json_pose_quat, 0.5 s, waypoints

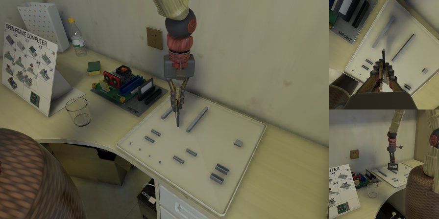R 525 -294 907, -5 -2 -100, 33 -94 0, 6. Base. Camera -2 -407 1379, 70 21 -68, 29 -96 0
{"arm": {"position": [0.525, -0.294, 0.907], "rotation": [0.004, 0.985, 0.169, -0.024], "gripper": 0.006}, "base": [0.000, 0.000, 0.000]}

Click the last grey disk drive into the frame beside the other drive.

{"arm": {"position": [0.653, -0.168, 0.910], "rotation": [-0.004, 0.990, -0.139, -0.031], "gripper": 0.000}}
